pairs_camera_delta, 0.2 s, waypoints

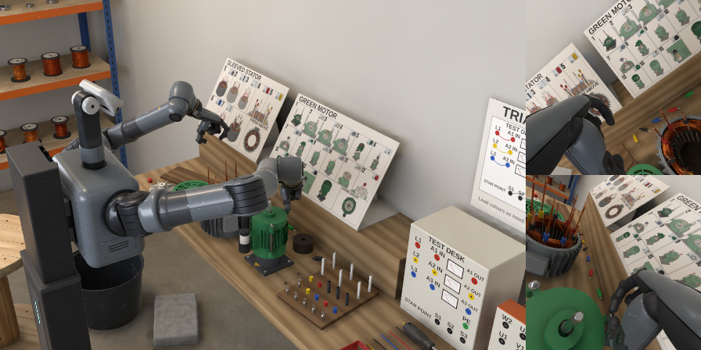R 80 103 2116, 0 88 47, 14 -46 88, 0, tips 17 34 107, 25 55 109, 6 44 66, -13 41 58. L -177 -118 2302, -1 88 48, -79 29 -54, 28, tips 17 -16 108, 27 -78 109, 6 -44 75, -13 -40 66. Base. Camera 1292, 0 -88 -48

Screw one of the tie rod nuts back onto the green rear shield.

R: position x=+0 y=+2 z=-1 rotation rx=-0.2 ry=+29.4 rz=+15.7 thumb thumb_x=+2 thumb_y=+10 thumb_z=-4 index index_x=-1 index_y=-10 index_z=-6 middle middle_x=+0 middle_y=+1 middle_z=-1 ring ring_x=+0 ring_y=+2 ring_z=-2 | L: position x=+0 y=+0 z=+0 rotation rx=-0.4 ry=+0.7 rz=+0.2 grip=+1 thumb thumb_x=+0 thumb_y=+0 thumb_z=+0 index index_x=+0 index_y=+0 index_z=+0 middle middle_x=+0 middle_y=+0 middle_z=+0 ring ring_x=+0 ring_y=+0 ring_z=+0 | base forward=+0 left=+0 turn_left=+0.0
